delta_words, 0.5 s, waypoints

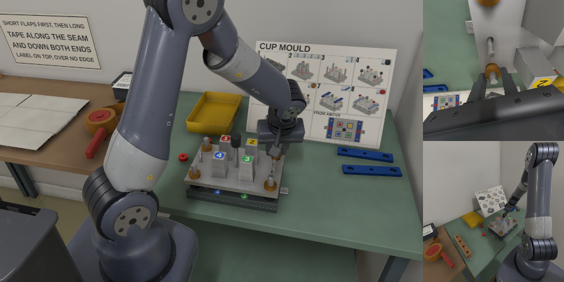R 145 586 715, 1 93 36, -100 1 2, 31. Base. Camera 681, -3 61 80, 100 5 0

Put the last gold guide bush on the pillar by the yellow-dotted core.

R down 4 near 1 ccw 17 close 31
